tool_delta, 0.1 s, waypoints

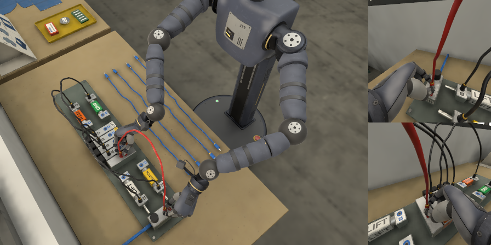R -234 1080 531, -19 79 -58, -98 -10 18, 0, tips 17 38 123, 16 58 126, 7 45 62, -10 44 56, -22 42 50. L -46 1073 302, -61 79 2, 16 10 98, 0, tips 16 -38 123, 16 -58 125, 7 -45 63, -10 -43 56, -22 -41 51. Base. Camera 1155, 1 85 53, 100 -2 0

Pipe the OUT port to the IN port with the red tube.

R491497516497498503500t504535481i508464479m500500501r500499500l500500500 L488502518503499497500t504466482i507534480m500500500r500500500l501501502 B500500500
